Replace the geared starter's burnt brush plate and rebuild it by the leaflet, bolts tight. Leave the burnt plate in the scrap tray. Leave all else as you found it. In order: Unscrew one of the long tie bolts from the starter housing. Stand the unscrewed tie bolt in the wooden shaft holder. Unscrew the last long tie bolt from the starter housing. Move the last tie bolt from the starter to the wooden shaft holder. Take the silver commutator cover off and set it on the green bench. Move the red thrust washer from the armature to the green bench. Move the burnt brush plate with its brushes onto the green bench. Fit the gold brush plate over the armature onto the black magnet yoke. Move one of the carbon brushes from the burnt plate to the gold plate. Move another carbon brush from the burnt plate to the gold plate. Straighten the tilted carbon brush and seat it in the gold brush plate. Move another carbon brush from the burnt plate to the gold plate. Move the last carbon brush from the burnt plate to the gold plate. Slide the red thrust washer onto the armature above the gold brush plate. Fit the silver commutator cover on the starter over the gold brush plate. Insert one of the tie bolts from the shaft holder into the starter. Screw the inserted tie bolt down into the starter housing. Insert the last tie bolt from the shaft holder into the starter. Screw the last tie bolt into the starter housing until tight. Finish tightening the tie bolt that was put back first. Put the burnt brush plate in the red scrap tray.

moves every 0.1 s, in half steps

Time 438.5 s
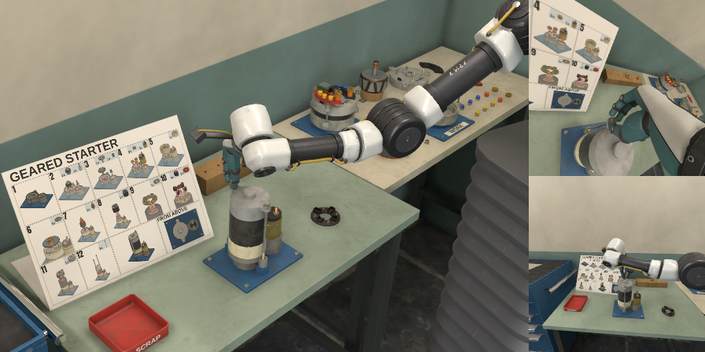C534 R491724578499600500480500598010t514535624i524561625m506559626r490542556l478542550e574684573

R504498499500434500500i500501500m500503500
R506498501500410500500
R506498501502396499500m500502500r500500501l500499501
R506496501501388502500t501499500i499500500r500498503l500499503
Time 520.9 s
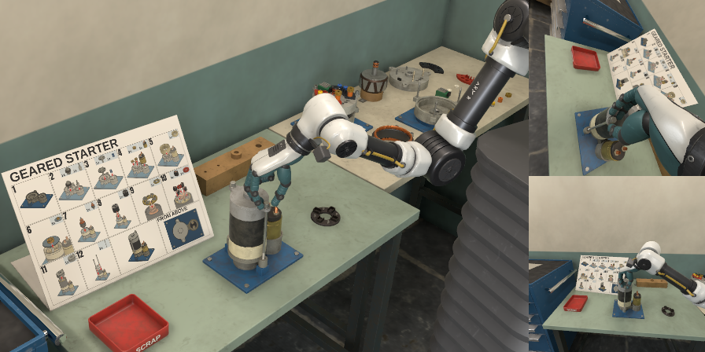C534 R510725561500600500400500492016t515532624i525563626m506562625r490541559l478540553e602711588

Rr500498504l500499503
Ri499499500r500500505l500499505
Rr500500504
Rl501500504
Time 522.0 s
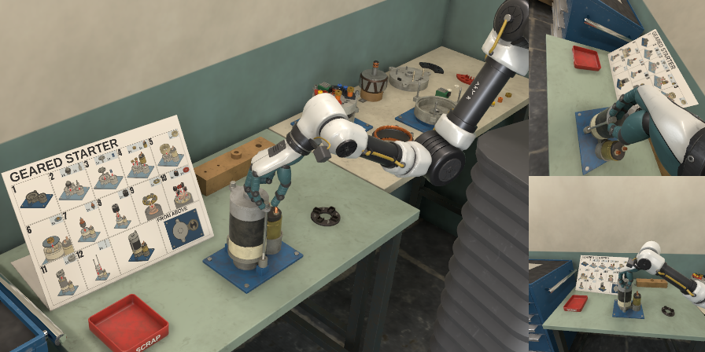C534 R510725561500600500401500490011t515535624i524560625m506562624r490540565l479539559e602711588

R502496499500478500500i500501500m500500501r500500501
R500496500500470500500r500500501l500500501
R500496500500458500500t500499500
R502496499500436500500
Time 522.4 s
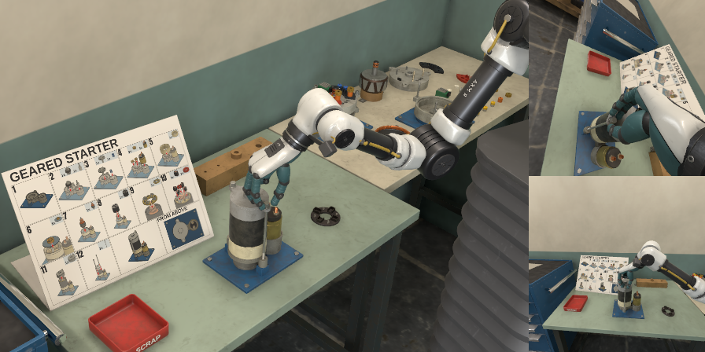C534 R510725560501600501406501466015t515532625i524561625m506562626r490540566l479539559e600710593

R503496501498412501500
R501496502498400501500
R500496500498398501500
R502496499500406500500
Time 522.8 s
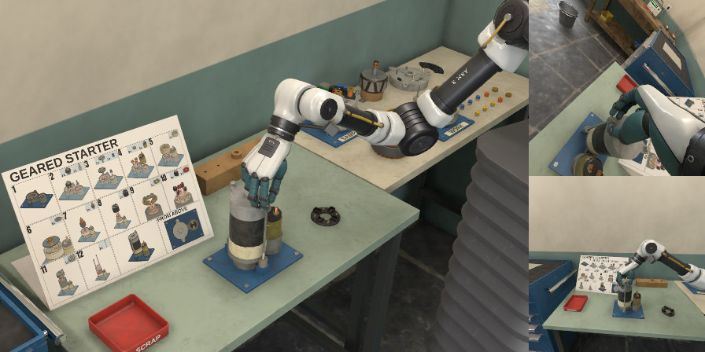C534 R510725561500600501449501414015t515532625i524561625m506562626r490540566l479539559e591705608

R502494496499420498500
R502494496497452499500
R502494499498480501500
hold
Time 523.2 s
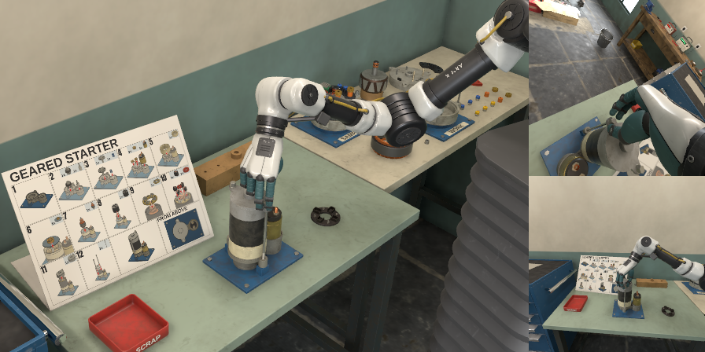C534 R510725561500600500476500403015t515532625i524561625m506562626r490540566l479539559e585700609

hold
hold
R502498499t500506500i500495500m500494500
R502500499499500498500
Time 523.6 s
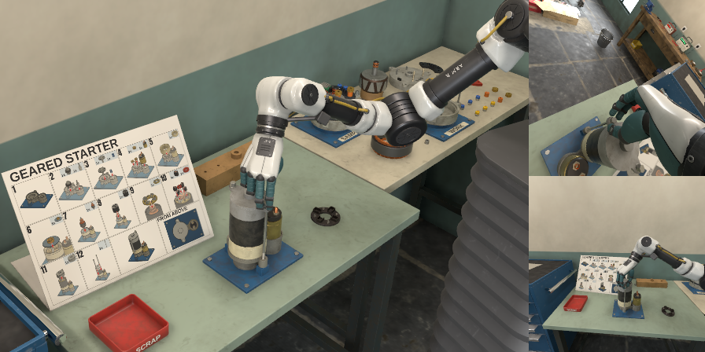C534 R510725561500600500476500403010t515534625i524559626m506559626r490540566l479539559e584700609

Ri500495500m500494500
R503496501t500501500i500494500m500494500
R503496501500502500500i500494500m500499500
Rt500504499i500498499m500498499
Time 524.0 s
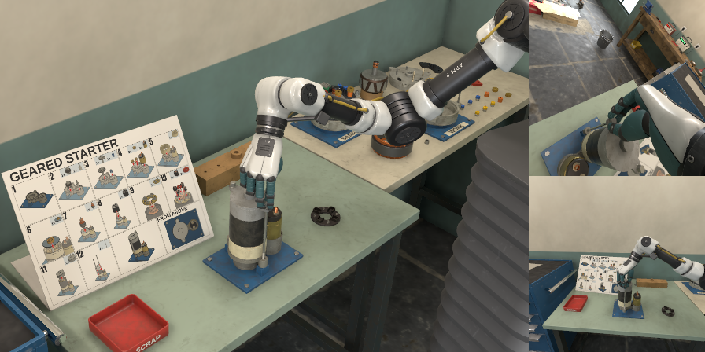C534 R510725561500600499476500403005t515536625i524554626m506556626r490540566l479539559e584699610

R504498502502506499500t501512496i499497498m499495497r500500498l500500499
R504498502500512500500t502517494i498495497m499492496r500500497l501500497
R504498502500516500500t501513496i498495498
R503496501500518500500i498494498r500500497
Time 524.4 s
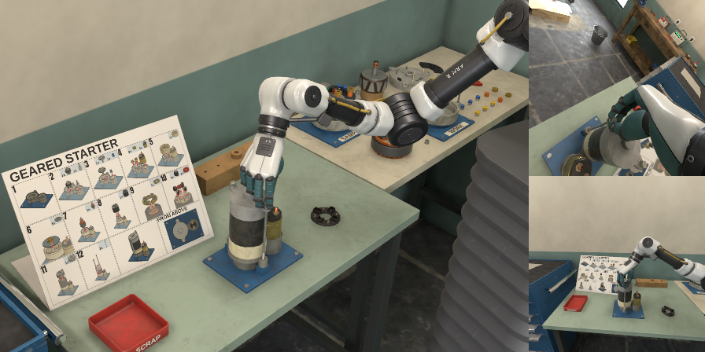C534 R510725561501600499468500405002t515539624i524555626m506556626r490540563l479540557e586700611

R503496501503520501500t501513496m500491496r500500497l500500498
R504496499501524502500t502514495i498492497l500500498
R504498499500528500500t501511496i498493497m500492496r500500497l500500498
R504498499500530500500m500491496r500500497l501501498
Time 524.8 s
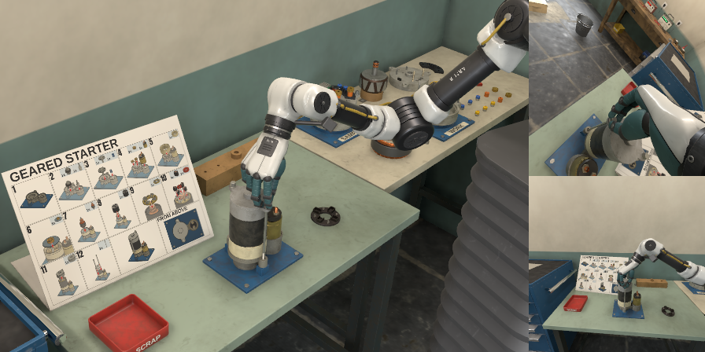C534 R510725561500600499452500413002t515539624i524555625m506556626r490540560l479540554e589703610

R504496499502532499500t501512495m500491495l500501498
R504496499502538499500t502514495i498492497m500490495r500501497l500501498
R503498498500546500500t502517494l500501498
R504496499500556500500t503514495i499493498m500491496
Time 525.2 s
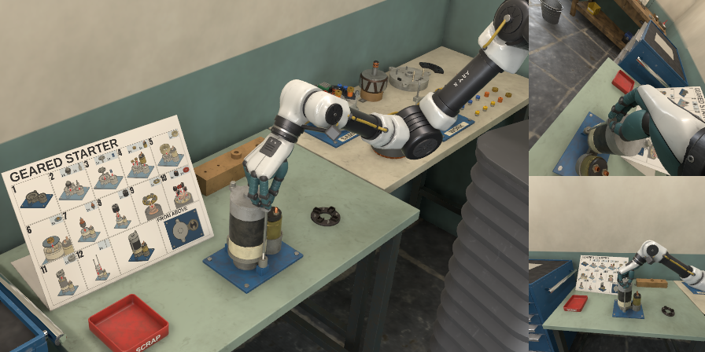C534 R510725561500600500429500430002t513539624i524554625m506557626r490541557l479541552e593706607

R504496499502566499500t504516494m499490495r500501499l500501499
R502498499502570499500t506517494m499488495
R502498499502556499500r499502499
R503496501500534500500t508517494i498495498
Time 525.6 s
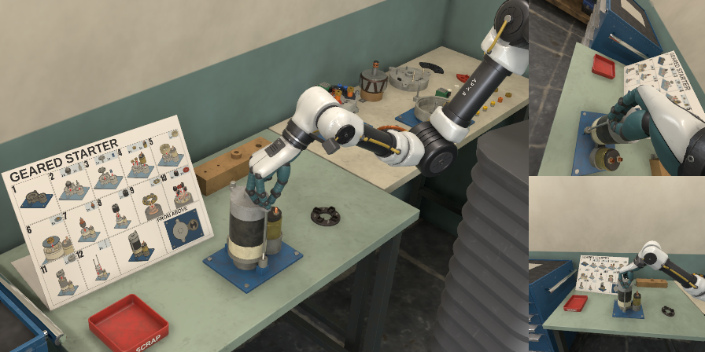C534 R510725560500600500406500465001t510540624i524552625m506559627r490542556l478542551e600710596

R501498502500514500500
R501498502t510517494i498496498
R501498502502502499500
hold
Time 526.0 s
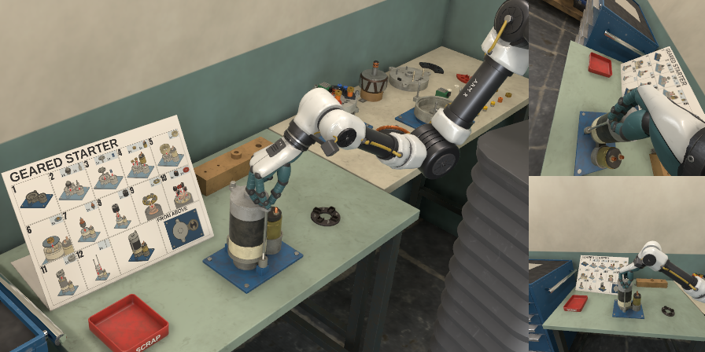C534 R511725560500600500405500469001t510540624i524552624m506559627r490543556l478542551e600710594

hold
R502496499500500500500t511517493m499487494
hold
hold
hold
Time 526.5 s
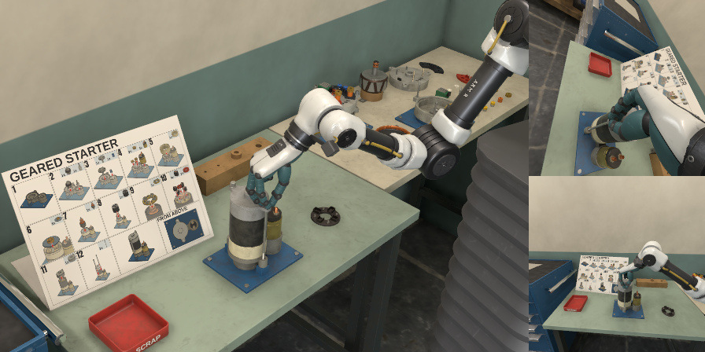C534 R511725560500600500405500469000t517540624i524552624m506559627r490543556l478542551e601710594

Rt504513495i499497498m500489495
Rt501505498i499499499m500495498
Rt500499500i500501500m500501500
Rt500497500i500503500m500503500
Rt500495500i500504500m500505500
Rt499493500i500508500m500505499r500500503l501498502
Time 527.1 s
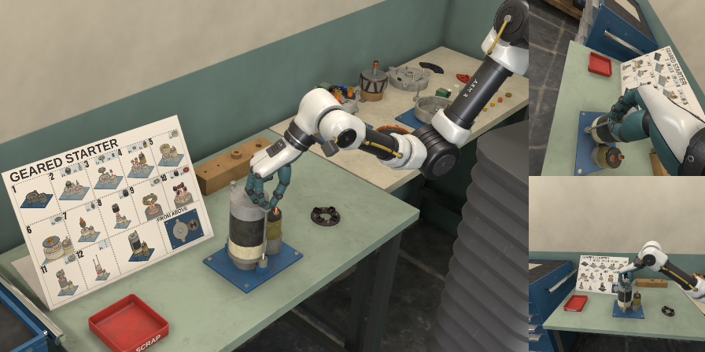C534 R511725560500600500405500469006t517537624i524555625m506561626r490543556l478542551e601710594

Ri500508500m500503499r500499504l500499503
Ri499507501m500500499r500498507l501498506
R503496498i500502501m500498500
Rt499499501r500501503l500500503
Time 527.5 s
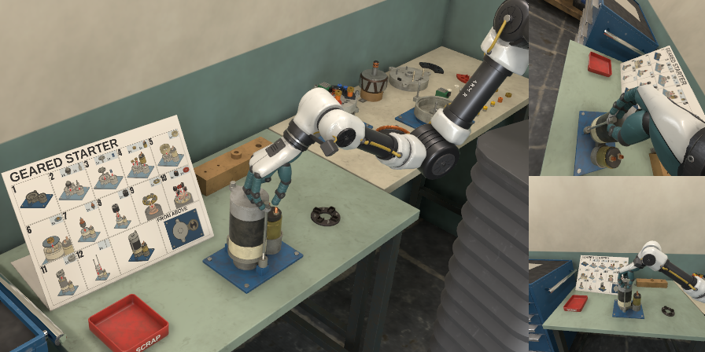C534 R510725561500600500405500469017t516532624i524564625m506564625r490541563l479540557e600710594

Rr500500502l500500502
Ri500499500r500500502l500500502
Rl501499502
hold
Rr500499501
hold
Rt500501500
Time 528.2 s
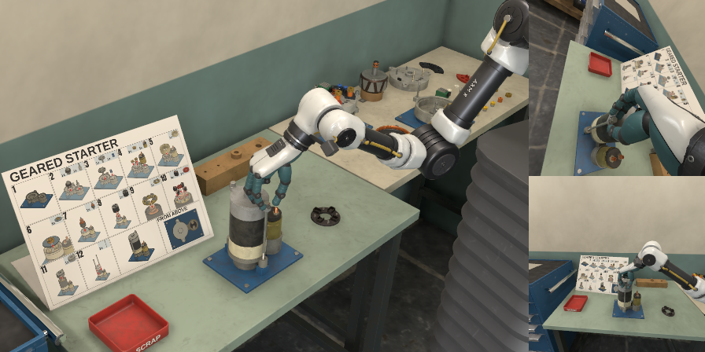C534 R510725560500600500405500469017t515531625i524562625m506562626r490540566l479539560e601710594

R499498503500498500500
R498498504500492500500
R499498503500484500500
R502496499500476500500
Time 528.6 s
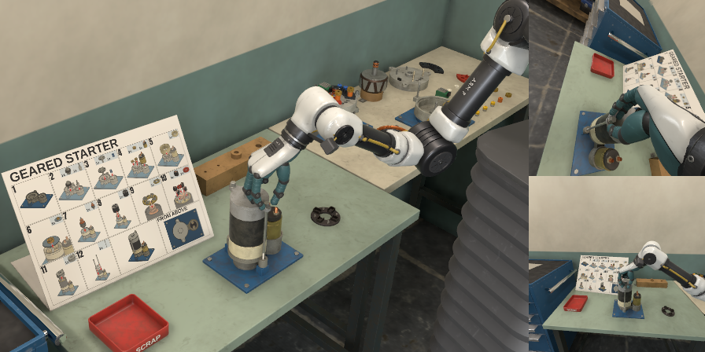C534 R510725561500600500408500462016t515532625i524562625m506562626r490540566l479539560e599710596

R502496499500468500500
R502496499500456500500
R502496499500438500500
R502496499500426500500
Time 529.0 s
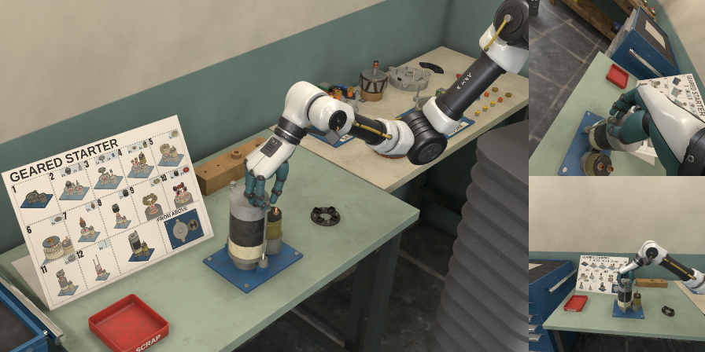C534 R510725561500600501427501432015t515532625i524562625m506562626r490540566l479539560e595708604

R500496500500428500500
R502496499498446501500
R502496499497470499500
hold
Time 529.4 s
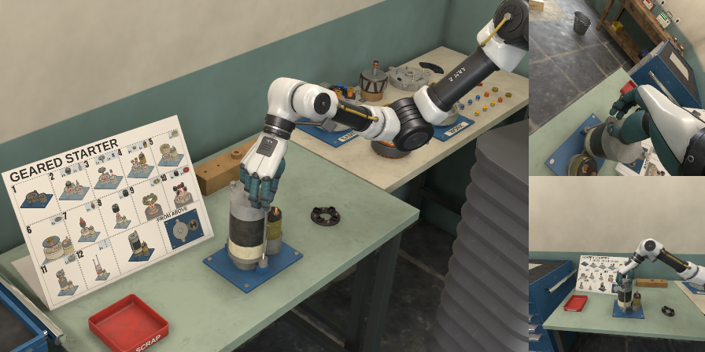C534 R509725561500600500453500412015t515532625i524562625m506562626r490540566l479539560e589703610

hold
R503496498501500502500t500505500i500496500m501496500
R503496498t500506500i500495500m501495500
Rt500506500i500494500m500494500
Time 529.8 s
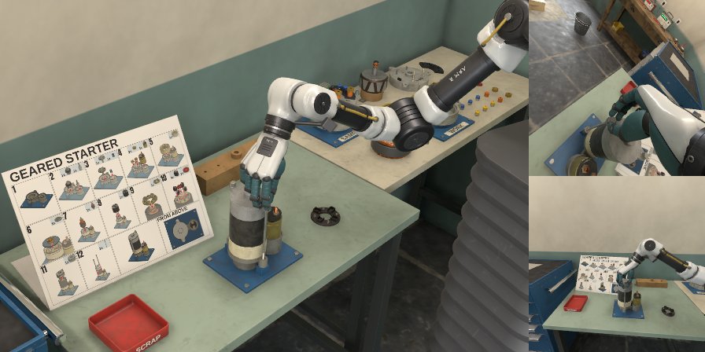C534 R510725561500600500453500412008t515536625i524559626m507558626r490540566l479539560e589703610

Rt500506500i500494500m500494500
R504498499500502500500t500501500i500499500m500494500
Rt500503499i499498499m500496499
R504498499500506500500t501509497i498495498m499496498r500500499l500500499
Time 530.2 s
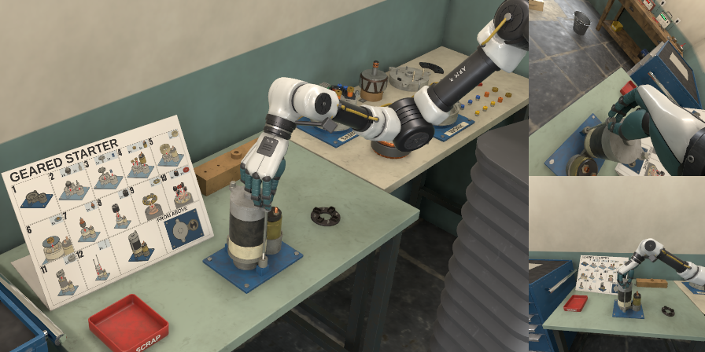C534 R510725561500600500452500412005t515537625i524557626m507555626r490540566l479539560e589703610

R504498499500512500500t501515495i498491497m499494496r500500497l500500498
R504498499500516500500t502517494i498490497m499492496l501500497
R504496499500518500500t502514495i499492497m500493496r500500497
R503496498500522500500r500500497l501501497
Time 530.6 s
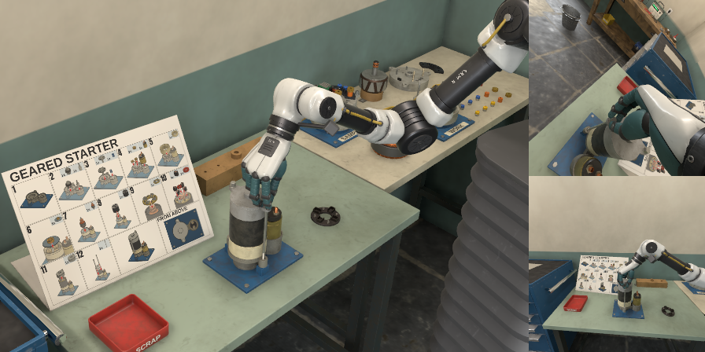C534 R510725561500600500442500418002t514539624i525555626m506556626r490540563l479539557e591704609

R503496498500524500500t502515495i498493497m500492495
R504496499500526500500t502513496i498494498m500492496r500500497l500500498
R504496499500528500500r500501497l500500498
R503496498500534500500t504514495l500500498
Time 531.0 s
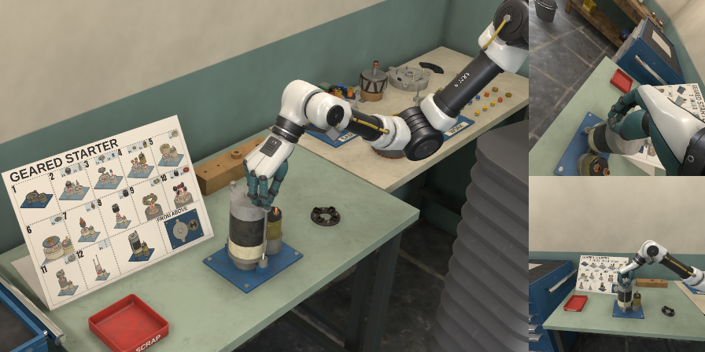C534 R510725561500600500427500431002t513539625i525555626m507557626r490540559l479540554e594707606

R503496498502538499500m499490495r500501497l500501498
R503496498502538499500t505516495i498493498l500501498
R503496498500536500500t506514495i498494498r500501498
R504496499500524500500t508515495i498493498m499489495l500501499
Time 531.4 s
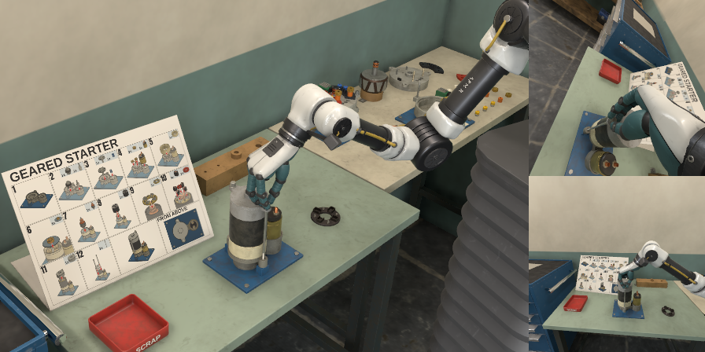C534 R510725561500600500412500452002t511539624i525554626m506557626r490541557l478541552e598709600

Rt509517494i497493497m499488494r500501499l500501499
Rt509518494i497492497r500502499
R502496499
Rt510518493i498491496
hold
R502496499501502502500
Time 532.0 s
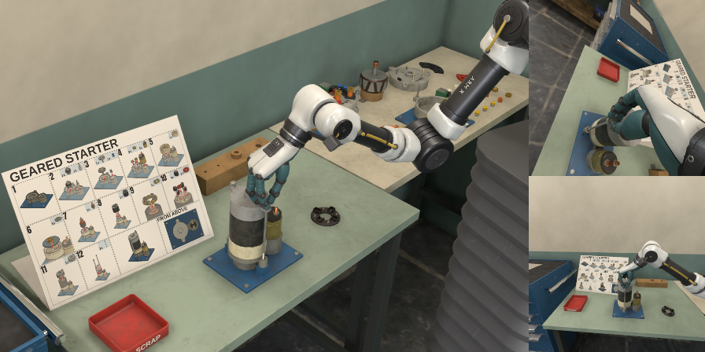C534 R510725561500600500412500453001t511539624i525555625m506556626r490543556l478542551e598709599

hold
R503496498
Rt510517494i496489496m500497499
Rt505509497i498494498m500498499
Rt500499500i500499500m500499500
Rt500498500i500502500m500502500
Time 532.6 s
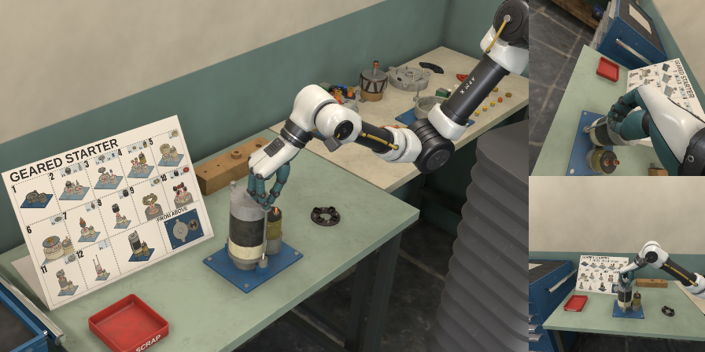C534 R510725561499600500411500454000t512539624i525556626m506551624r490543556l478542551e599710599

Rt500496500i500504500m500504500
Rt502493500i500507499m500509500r500499502l500499501
Rt503492500i499506499m500512501r500496504l501497503
Rt503495500i499503500m501512502r500499505l501498505
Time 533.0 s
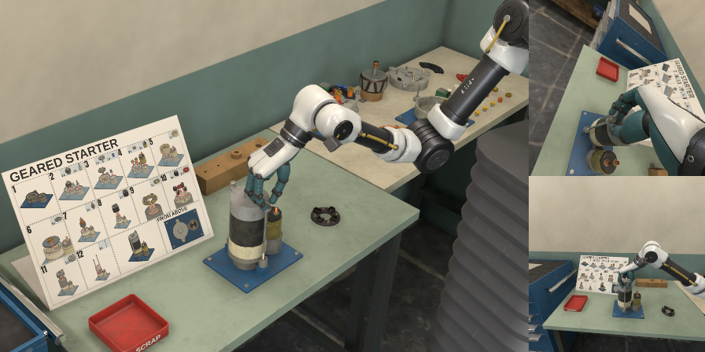C534 R510725561499600500411500454013t513533624i525562625m506559624r490542557l478540552e599710598

Rt502499500m501506501r500499503
Ri499499500m501500501r499501505
Rl500501503
hold
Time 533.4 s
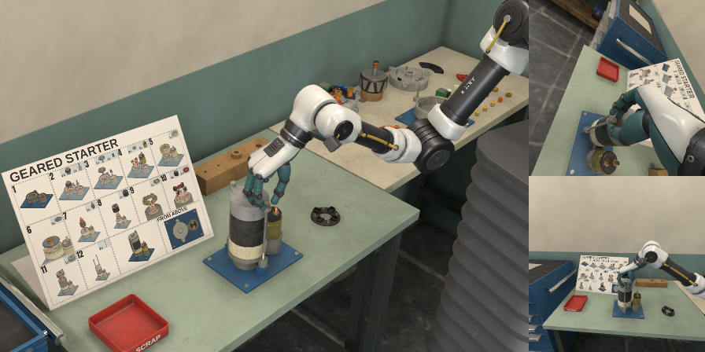C534 R510725561499600500411500454017t515531624i524562625m507564625r490541563l479539556e599710598

Rm500499500r500500502l500500502
Rl500500501
Rl500500501
Rr500499501l501500501
Rt500493500i500507500m500506500
Rt500482500i500519500m500518500
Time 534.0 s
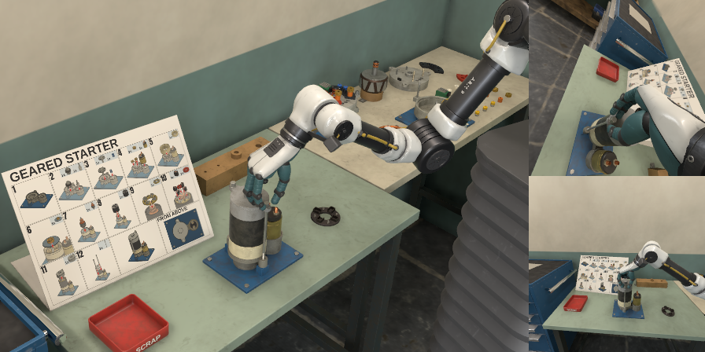C534 R510725561500600500411500454022t515528624i524565625m507566625r490540566l479540559e599710598

Rt500471500i500529500m500528500l500499501
Rt500472500i500527500m500527500
hold
hold
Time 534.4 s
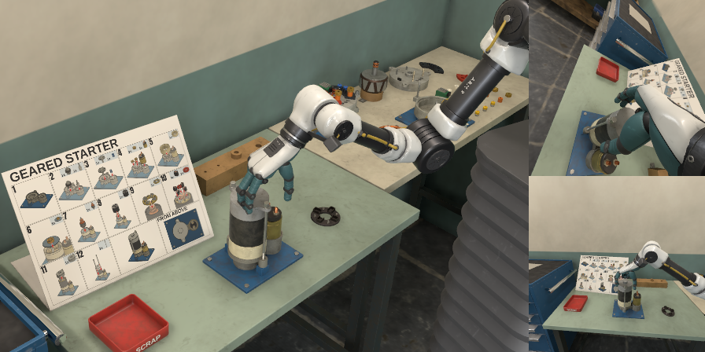C534 R510725561500600500411500454082t515498625i524595625m507595626r490540566l478539560e599710598

hold
hold
hold
R502490499499500498500
R502484499
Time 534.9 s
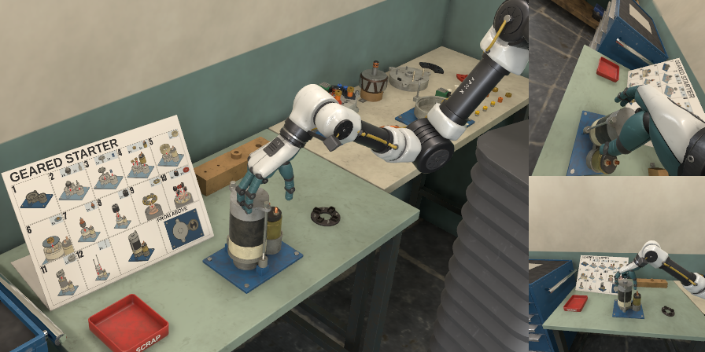C534 R510724561500600500411500454084t515497624i524596625m507596625r490540566l478539560e598709599

R502474499
R504468502500498500500
R513470513
R524478527500496500500
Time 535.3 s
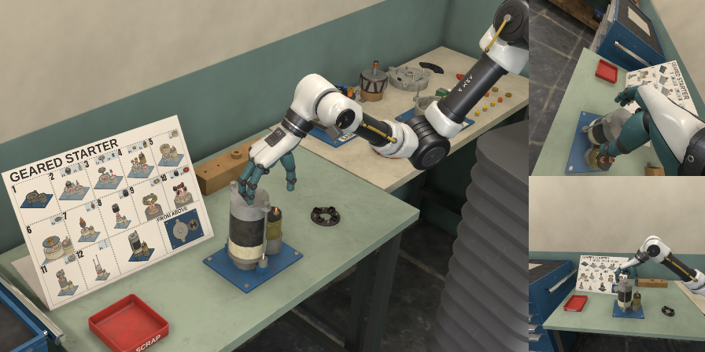C534 R511719562500600500412500453084t515497624i524596625m507596625r490540566l478539560e596708600

R539488543500492500500
R547494555500488500500
R558508560500484500500
R564524561500478500500
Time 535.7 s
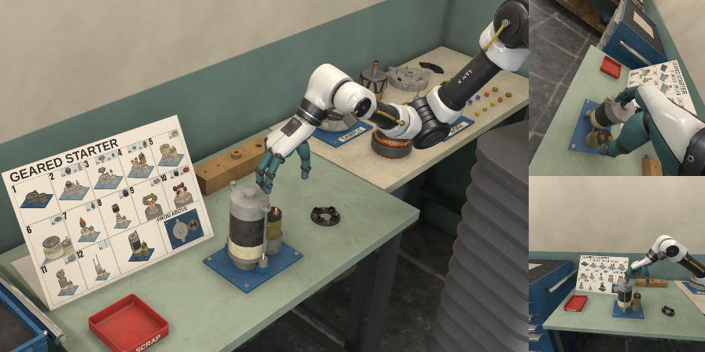C534 R521720574500600500416500445084t515497624i524596625m507596625r490540566l478539560e601707620

R567544558500472500500
R563560553499470498500
R560572551499470498500
R552576551499472498500
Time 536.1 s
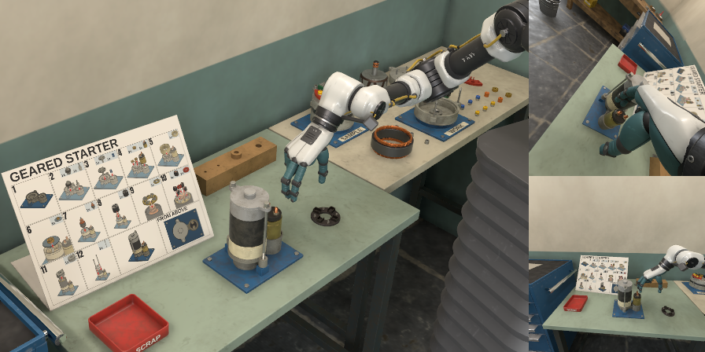C534 R534733585500600500430500429084t515497624i524596625m507596625r490540566l478539560e610694651

R546580556500476500500
R539576560500482500500
R538572566500486500500
R536566570500490500500
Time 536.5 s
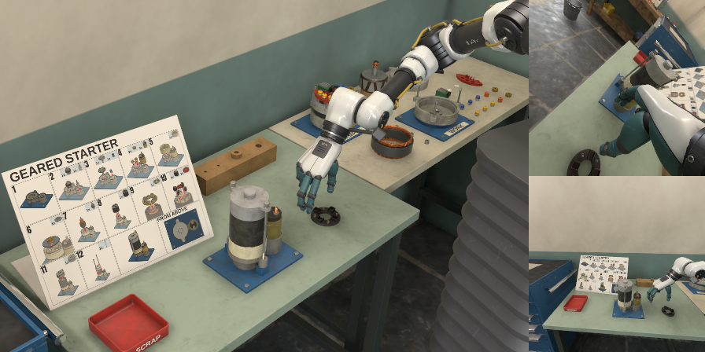C534 R542748599500600500439500420084t515497624i524596625m507596625r490540566l478539560e614679666

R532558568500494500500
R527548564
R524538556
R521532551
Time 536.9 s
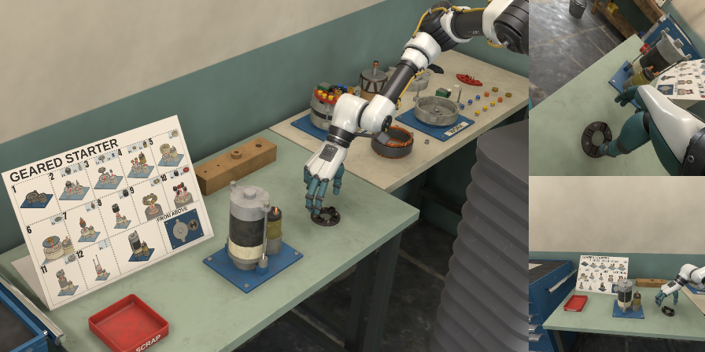C534 R547758612500600500441500419084t515497624i524596625m507596625r490540566l478539560e615668672

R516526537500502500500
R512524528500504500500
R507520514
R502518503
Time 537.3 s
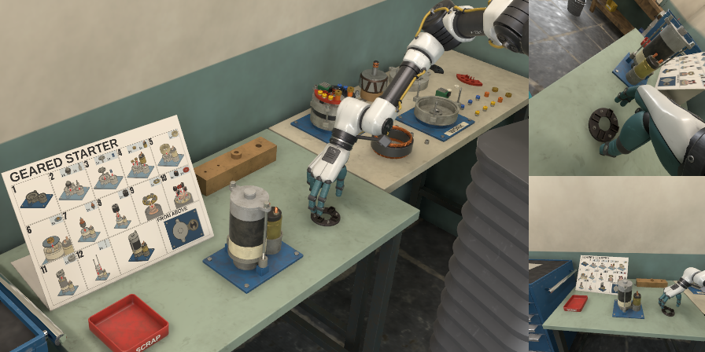C534 R549764617500600500439500421084t515497624i524596625m507596625r490540566l478539560e617668673

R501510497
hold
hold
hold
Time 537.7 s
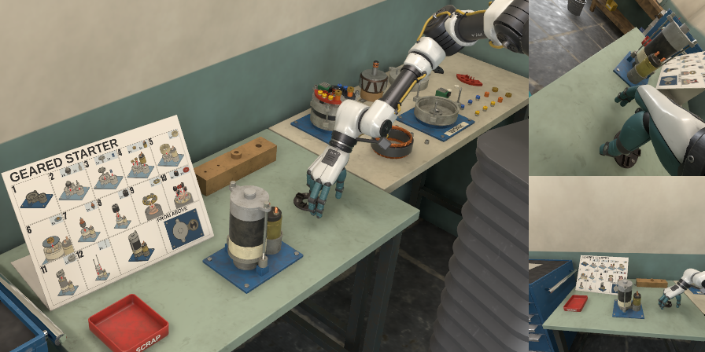C534 R549765617500600500439500421084t515497624i524596625m507596625r490540566l478539560e619671672

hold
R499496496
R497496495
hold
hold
